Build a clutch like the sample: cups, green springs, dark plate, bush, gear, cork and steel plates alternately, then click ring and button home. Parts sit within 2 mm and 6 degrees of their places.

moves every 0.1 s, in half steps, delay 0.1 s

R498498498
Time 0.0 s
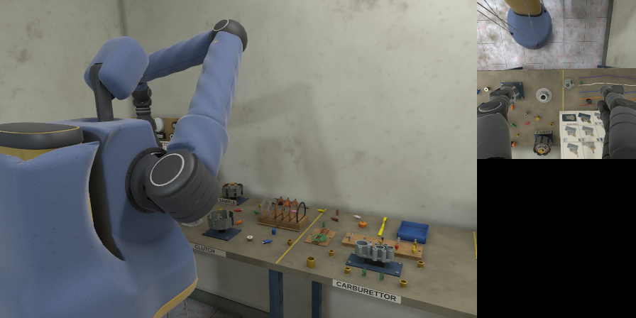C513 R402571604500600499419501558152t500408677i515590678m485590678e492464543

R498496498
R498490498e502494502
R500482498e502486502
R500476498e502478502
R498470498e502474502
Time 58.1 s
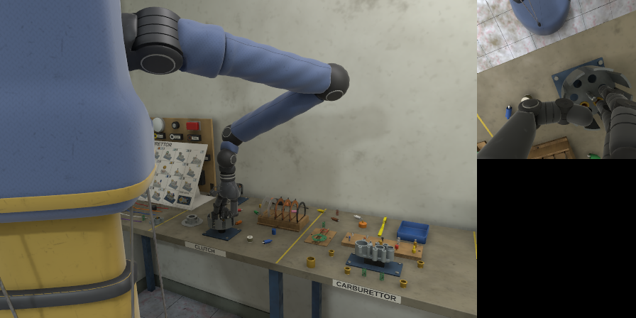C513 R484636579500600500442500582034t500533626i515588678m485589678e572500539

R498492502
R498476500
R498462498
R498454498
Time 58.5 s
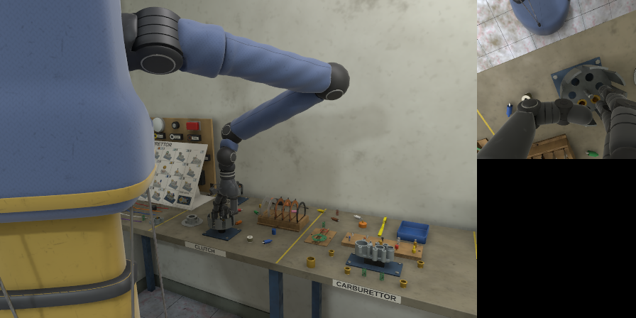C513 R484633580500600500442500582033t500533628i515588678m485588678e572500539

R498456498t500500499
R498472498t500500498
hold
R498498500
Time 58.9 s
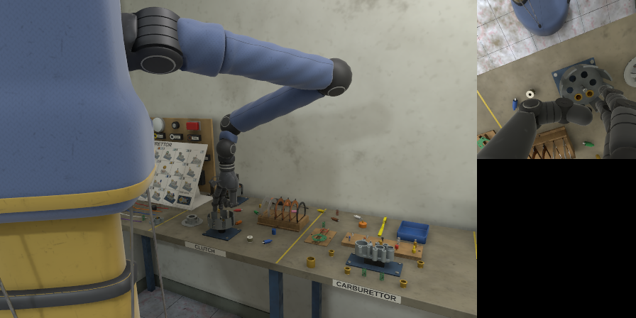C513 R484626580500600500442500582033t500533627i515588678m485588678e573496538

Rt500500501
Rt500500502i500507498m500495500
Rm500490502
Ri500506498m500489502
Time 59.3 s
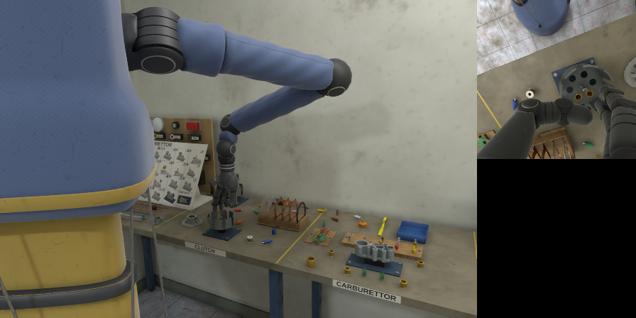C513 R484626580500600500442500582033t500533628i515592677m485585678e573496538

Rm500488501
Rt500500498m500490500
Rm500491500
Rt500500499m500491499
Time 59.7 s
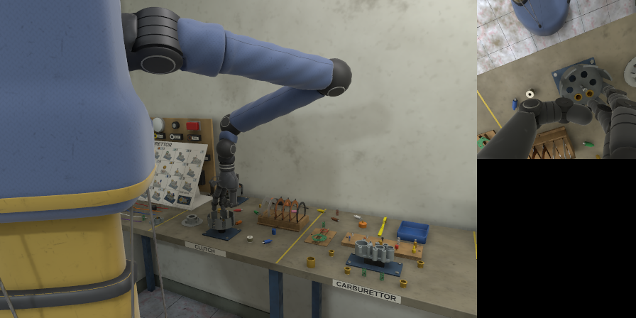C513 R484626580500600500442500582028t500533627i515596676m485571680e573496538

Rt500500499m500491499
Rt500499496m500491498
Rm500495499
hold
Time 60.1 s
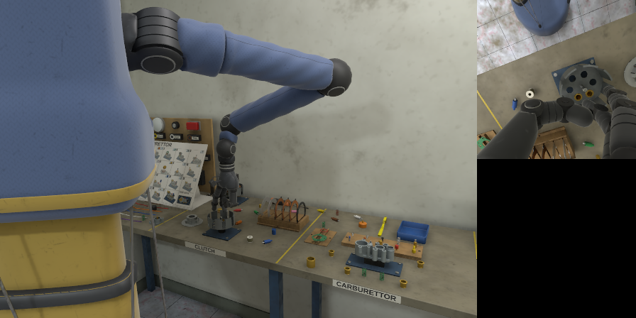C513 R484626580500600500442500582023t500532624i515596676m485560678e573496538

Rt500499499
hold
R500490496t500500501
R512464488500502500500
R530450477500504498500t500501502
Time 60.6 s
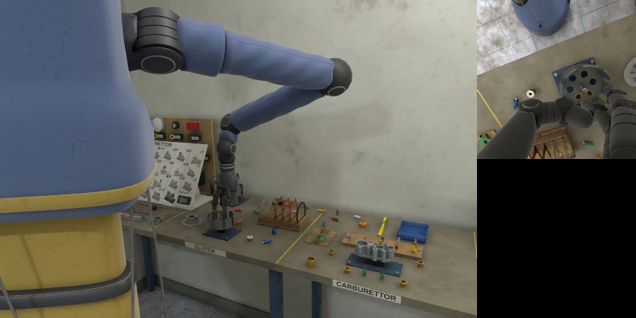C513 R484625580500600500442500582024t500531623i515596676m485559678e573496538

R559466457500506498500
R579492441500508500500t500501502
R589502436500510500500t500500501
R589504438500510500500t500499498
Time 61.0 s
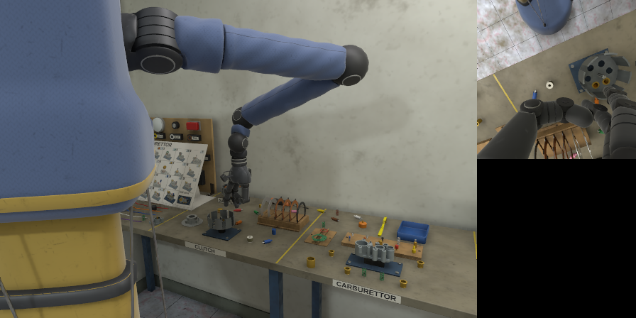C513 R499619570500600500447500585023t500532625i515596676m485559678e580488523

R587504440498510498500t500498497
R587504440498510498500t500499497
R587504442500510498500
R587504440500510500500
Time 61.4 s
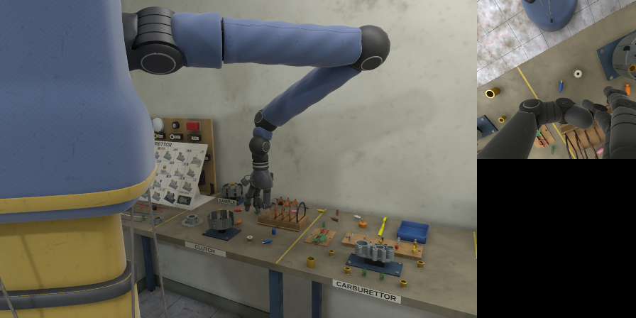C513 R518621558501600499453501588024t500531622i515596676m485559678e586478502

R587502438500510500500t500500501
R589502438500508498500t500500502e504454416
R589504440500508498500
R589504440500510500500t500501502
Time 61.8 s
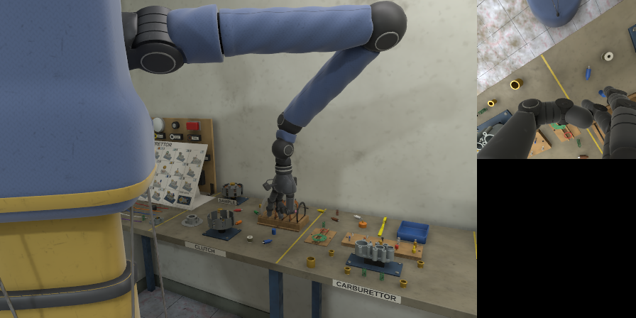C513 R538622545502600499459502591024t500531623i515596676m485559678e588466483

R589504438500510498500t500501502
R587502440500510498500t500501501
R587504440500510498500t500499498
R587504442500510498500t500499497e491470452
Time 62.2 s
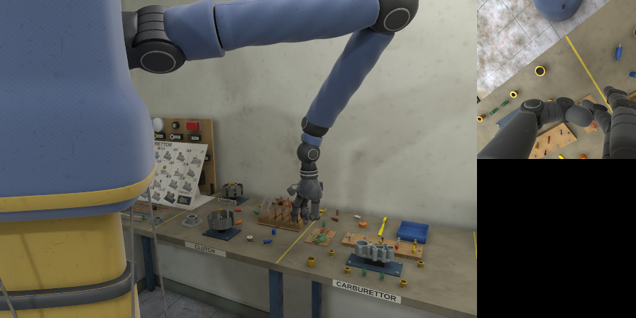C513 R558624532502600499467502594023t500532625i515596676m485559678e586457469

R587502440500510498500e491474458
R581512443500508500500e493484468
R565540455500506498500
R545562469500504498500t500500501
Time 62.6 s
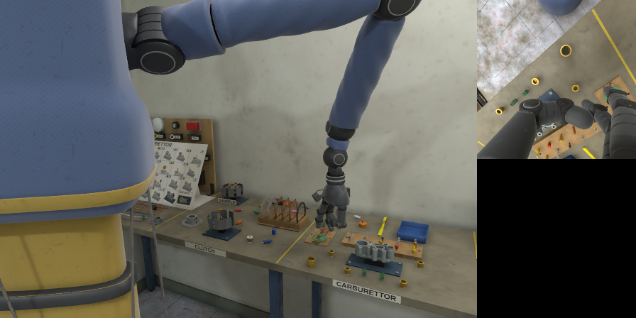C513 R577627520502600498473502596024t500531622i515596676m485559678e585451459

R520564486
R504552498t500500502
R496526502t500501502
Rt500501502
